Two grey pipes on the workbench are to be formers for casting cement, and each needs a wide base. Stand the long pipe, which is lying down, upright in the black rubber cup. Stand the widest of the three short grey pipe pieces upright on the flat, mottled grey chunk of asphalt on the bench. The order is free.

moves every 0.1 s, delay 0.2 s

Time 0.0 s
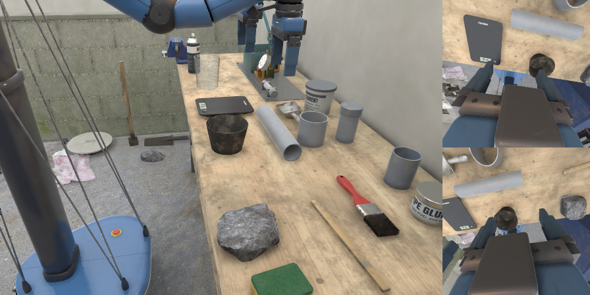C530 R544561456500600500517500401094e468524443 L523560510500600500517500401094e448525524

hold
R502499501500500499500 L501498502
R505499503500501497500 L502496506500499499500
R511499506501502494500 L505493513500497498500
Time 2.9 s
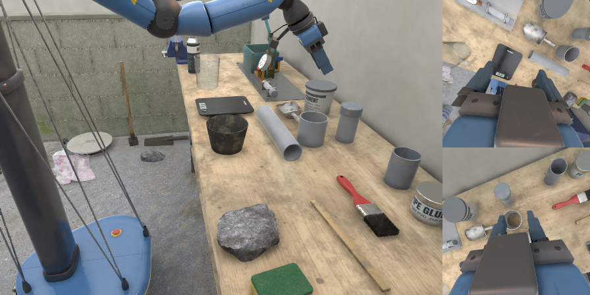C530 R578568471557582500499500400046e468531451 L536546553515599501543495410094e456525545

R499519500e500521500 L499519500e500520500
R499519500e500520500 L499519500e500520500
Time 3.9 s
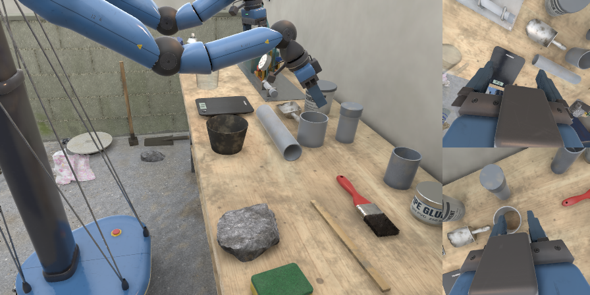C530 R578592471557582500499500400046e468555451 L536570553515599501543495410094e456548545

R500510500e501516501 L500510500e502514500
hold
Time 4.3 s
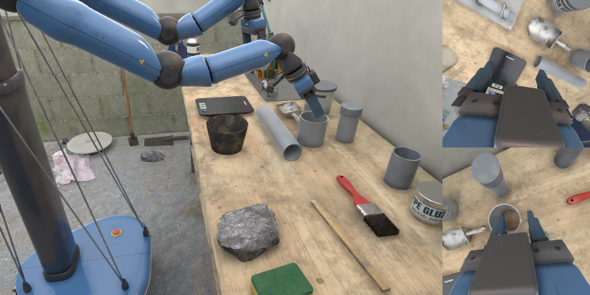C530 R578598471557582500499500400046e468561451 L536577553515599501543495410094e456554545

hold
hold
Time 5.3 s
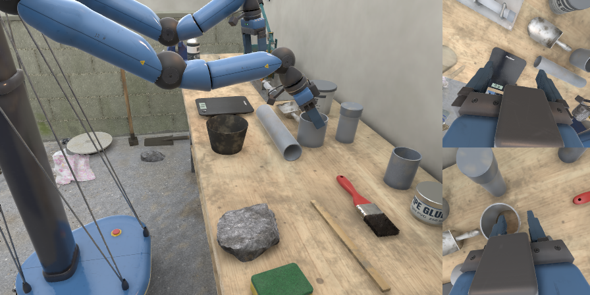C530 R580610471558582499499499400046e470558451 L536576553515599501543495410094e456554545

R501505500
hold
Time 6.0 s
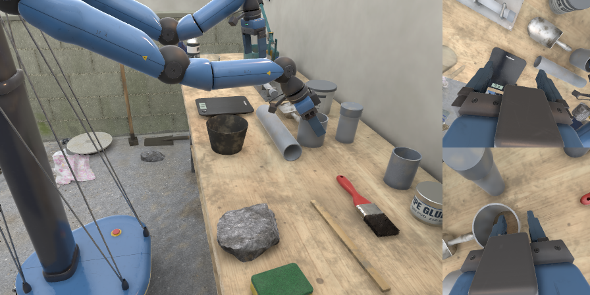C530 R581614471557582499499500400046e471557451 L536576553515599501543495410094e456554545

R499500500500500500462
hold
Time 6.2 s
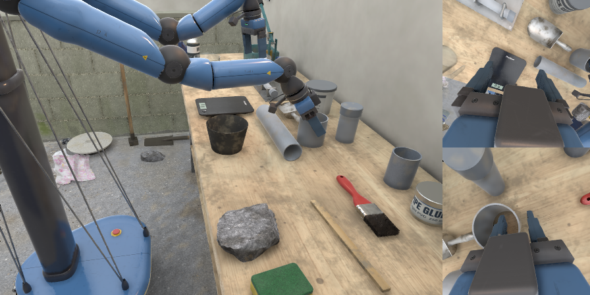C530 R581614471557582499499500400023e471557451 L536576553515599501543495410094e456554545

hold
hold
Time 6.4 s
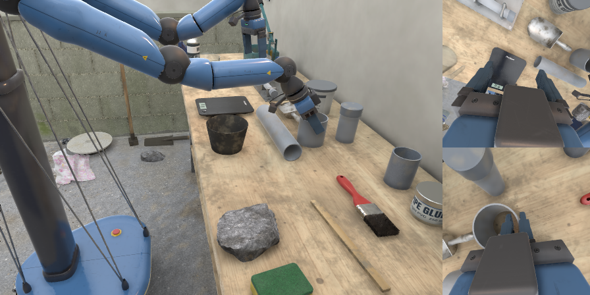C530 R581613471557582499499500400012e471557451 L536576553515599501543495410094e456554545

R500501500
hold
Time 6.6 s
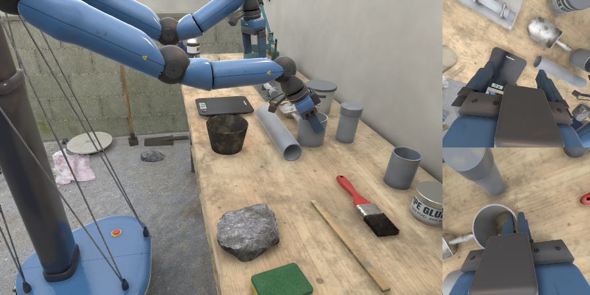C530 R581614471557582499499500400011e471557451 L536576553515599501543495410094e456554545

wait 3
R500494500
R500486500
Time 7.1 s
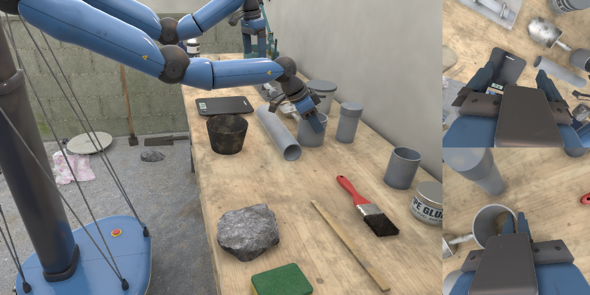C530 R581613471557582499499500400011e471556451 L536576553515599501543495410094e456554545

R499471498
R496460494
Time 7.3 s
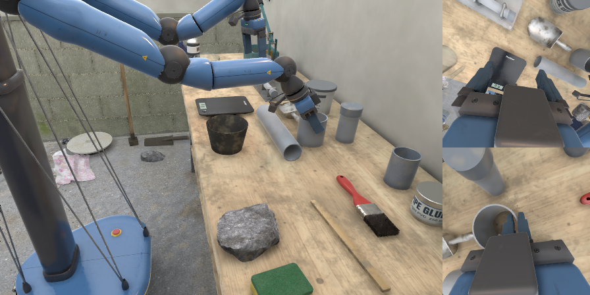C530 R581612471557582499499500400011e470557451 L536576553515599501543495410094e456554545

R491459484
R485464474
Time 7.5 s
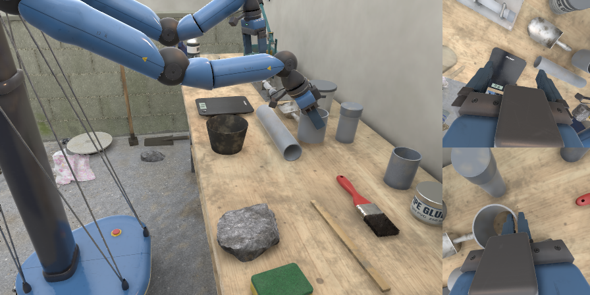C530 R581605471557582499499500400011e469559450 L537577553515599501543495410094e456554545

R479476463
R475488456
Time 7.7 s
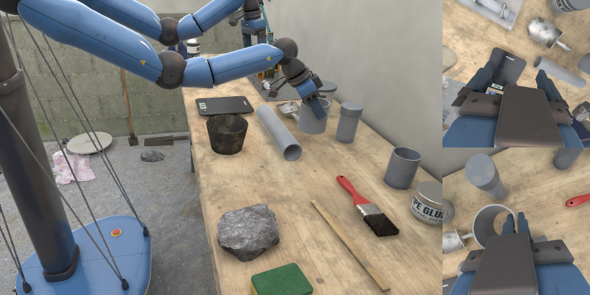C530 R578596467557582499499500400011e467563448 L536576553515599501543495410094e456554545

R474496452
R473499451
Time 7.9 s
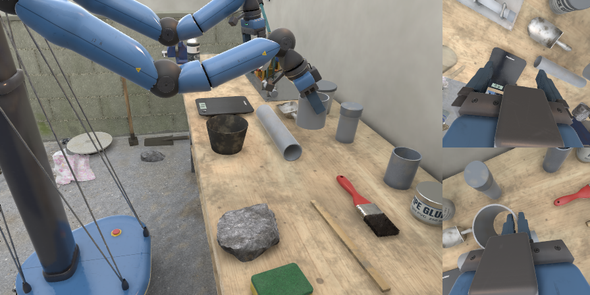C530 R572592456558582499499500400011e463569443 L536576553515599501543495410094e456554545

R473500452
R473500452
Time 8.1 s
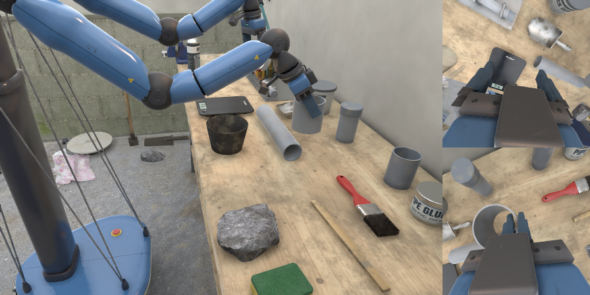C530 R568591448558582499499500400011e459575438 L536576553515599501543495410094e456554545

R473500452
R473500453
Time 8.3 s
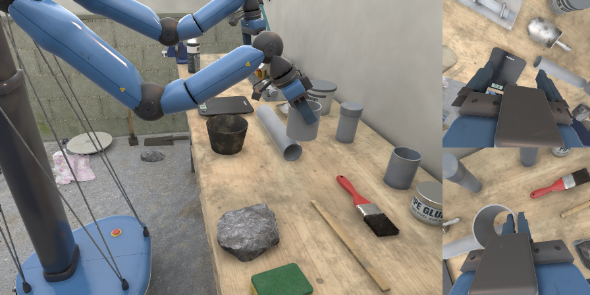C530 R562591437558582499499500400011e455579433 L536576553515599501543495410094e456554545

R473500453
R473500452
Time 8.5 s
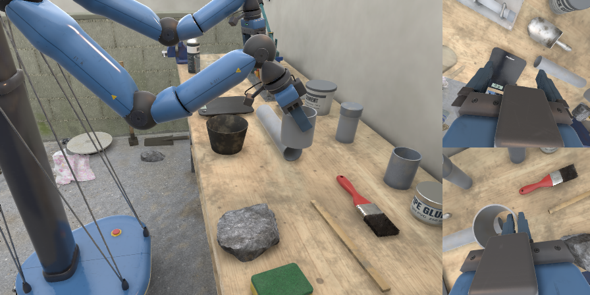C530 R554591425558582499499500400011e451582428 L536576553515599501543495410094e456554545

R473499452501500501500
R473499453
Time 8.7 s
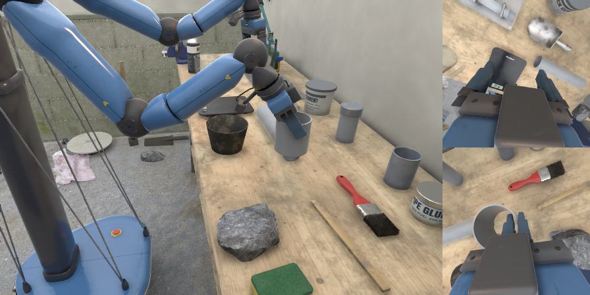C530 R548591414558582499499500400011e447585424 L536576553515599501543495410094e456554545

R474500454
R474500454
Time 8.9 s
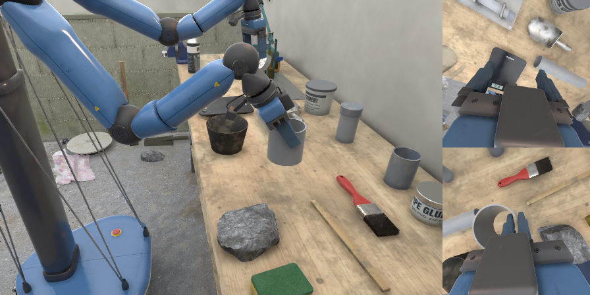C530 R544591406557582500499501400011e443586419 L536576553515599501543495410094e456554545

R473499454
R473499453
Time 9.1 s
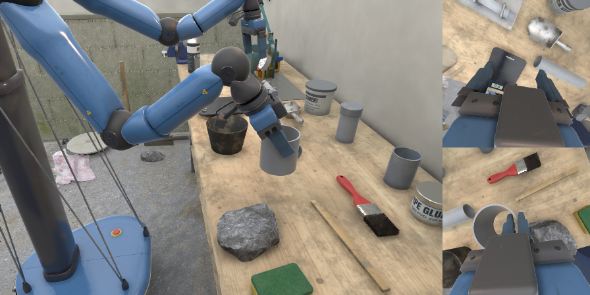C530 R538591396557582500499501400011e440588415 L536576553515599501543495410094e456554545

R473502454
R475506456
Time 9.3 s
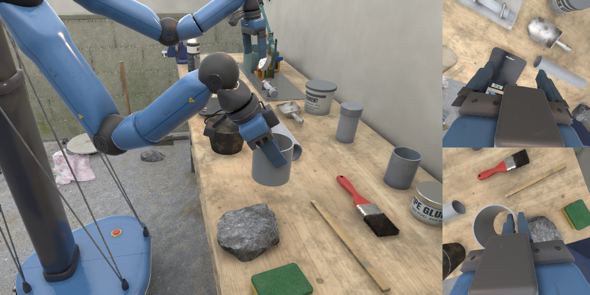C530 R532591386557582500499500400011e437588411 L536576553515599501543495410094e456554545

R480513464
R485520474
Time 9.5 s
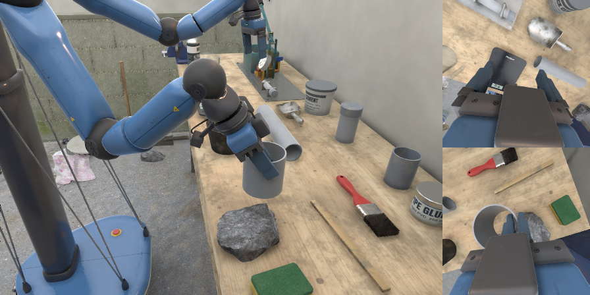C530 R526592375557582500499501400011e434589407 L536576553515599501543495410094e456554545

R492520486
R497515495
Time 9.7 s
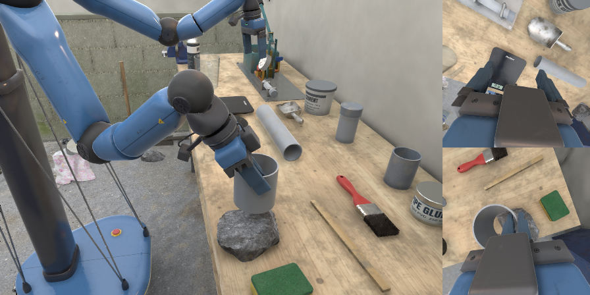C530 R521597367557582500499501400011e431590406 L536576553515599501543495410094e456554545

R499507500
hold
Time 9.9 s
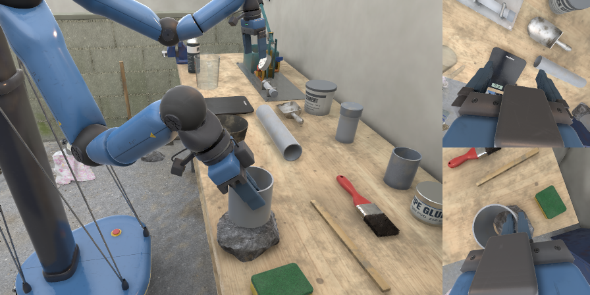C530 R521600366557582500499501400011e430591406 L536576553515599501543495410094e456554545

hold
hold
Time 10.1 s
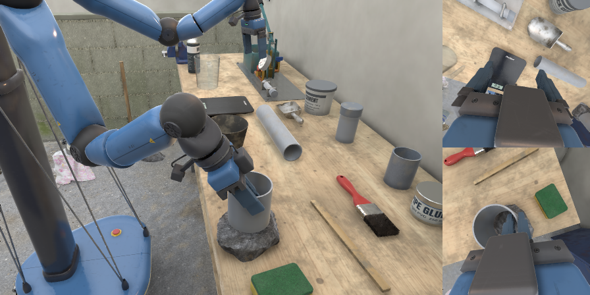C530 R521601366557582500499500400011e430591407 L536576553515599501543495410094e456554545

hold
hold
R500501500
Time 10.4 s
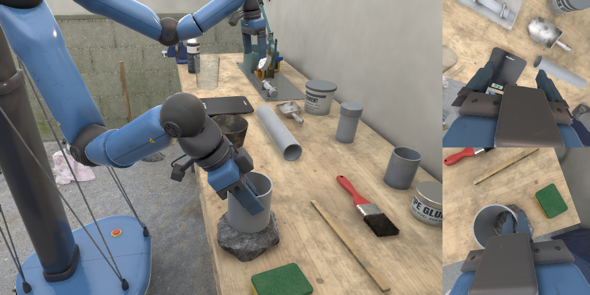C530 R521601366557582500499500400011e430591407 L536576553515599501543495410094e456554545

R500503499501500500500
R500504499502500501500
R500504500
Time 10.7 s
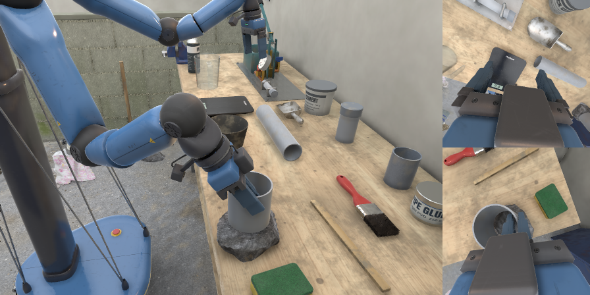C530 R521602366557582500499501400011e430591407 L536576553515599501543495410094e456554545

R500505500
R499505500
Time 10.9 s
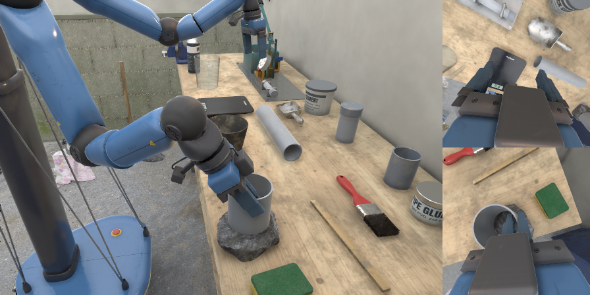C530 R521603365556583501499502400011e430591406 L536576553515599501543495410094e456554545

R499505500
R499507500
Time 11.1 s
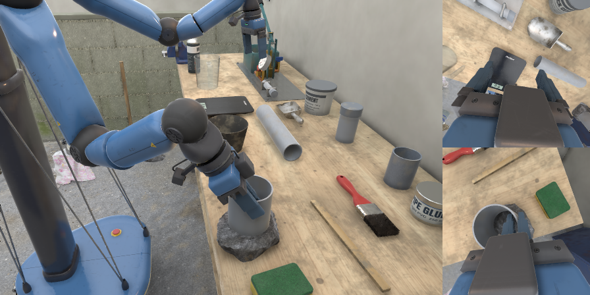C530 R521604365556583501499502400011e429591406 L536576553515599501543495410094e456554545

R500500500
hold
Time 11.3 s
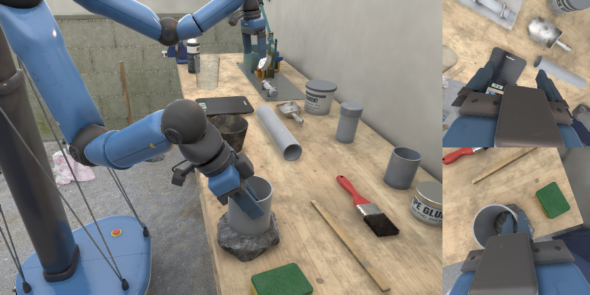C530 R521604365557582501499502400011e429591406 L536576553515599501543494410094e456554545

hold
hold
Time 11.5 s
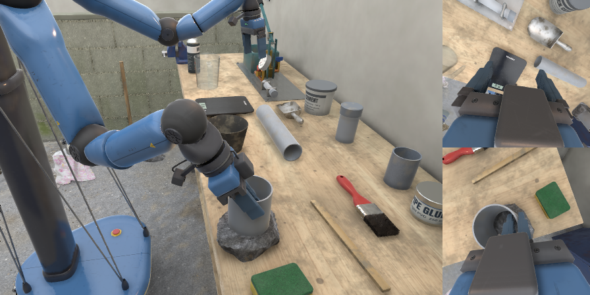C530 R521604365556583501499502400011e430591406 L536576553515599501543495410094e456554545

hold
hold
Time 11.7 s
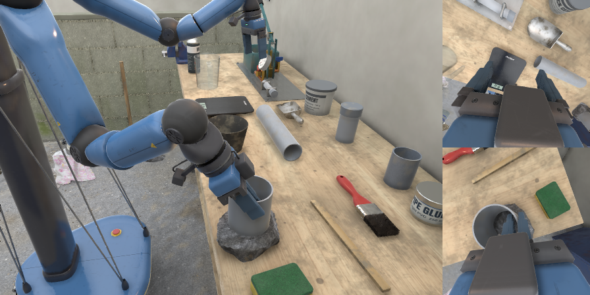C530 R521604365556583501499502400011e430591406 L536576553515599501543495410094e456554545

R499500500500500500535
hold
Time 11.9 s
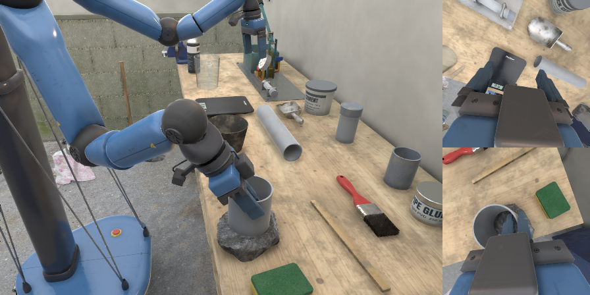C530 R521604365556583501499502400011e430591406 L536576553515599501543495410094e456554545

hold
hold
hold
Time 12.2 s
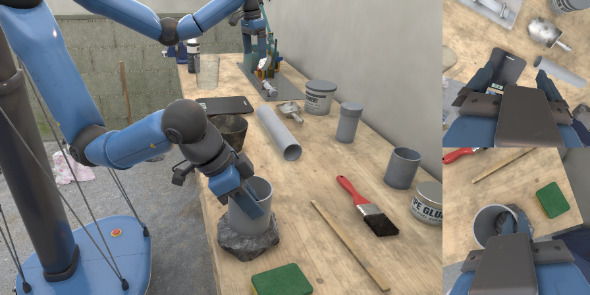C530 R521604365556583501499502400013e429591407 L536576553515599501543495410094e456554545

hold
hold
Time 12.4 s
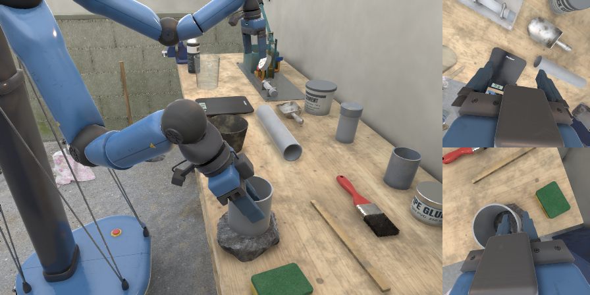C530 R521604365556583501499502400046e429591407 L536576553515599501543495410094e456554545

hold
R499496501
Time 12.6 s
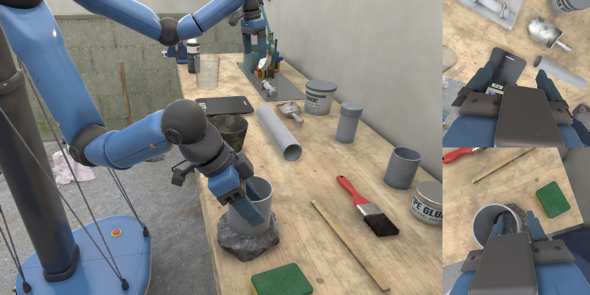C530 R521604365556583501499502400046e429591407 L536576553515599501543495410094e456554545

R498490501
R495480500
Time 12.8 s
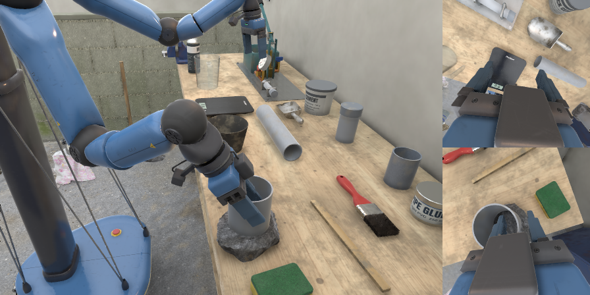C530 R520603366556583501499502400046e429591406 L536576553515599501543495410094e456554545

R492468500
R493465504500502500540
